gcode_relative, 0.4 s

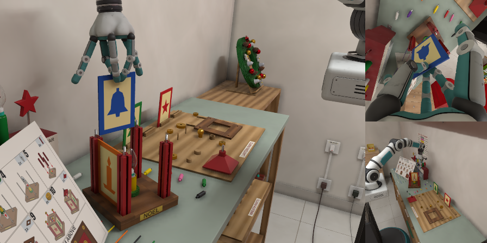R 635 371 329, -17 6 -98, -91 38 18, 1, tips 0 -5 145, 89 -29 145, 5 8 148, -6 9 148, -95 -31 143. Base. Camera 155 1086 526, 36 -87 -34, -91 -40 6

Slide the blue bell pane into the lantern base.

G91 G1 X0.1 Y1.0 Z-2.4 A0.0 B0.0 C-0.5 S18.5
M100 (middle) -1.0 0.2 -0.9
